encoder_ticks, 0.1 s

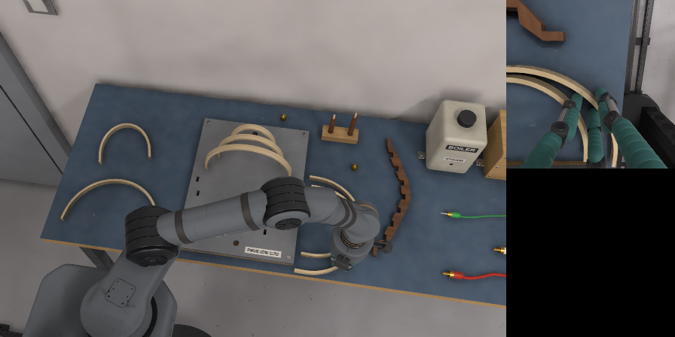R joints 18 56 66 73 -13 49 141, 337 -485 7, 0 1 -100, -74 -68 0, 25. Torso joints 848. Base. Camera -140 -319 1400, 46 7 -88, 15 -99 0
2250,2685,2797,2875,1904,2601,3651,25,848,0,0,2048

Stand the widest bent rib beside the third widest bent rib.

2250,2685,2797,2875,1904,2602,3651,0,848,0,0,2048
